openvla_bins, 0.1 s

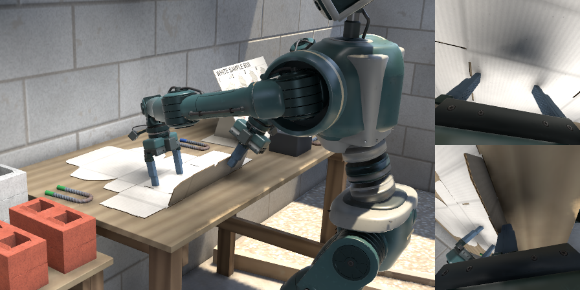R 44 52 1704, -53 80 29, 72 60 -35, 0. L -147 91 1697, 18 97 17, 52 -24 82, 110. Base. Camera 1398, 4 -95 -30

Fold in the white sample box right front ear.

135 129 137 117 124 130 1 128 128 128 128 128 128 255 128 128 128
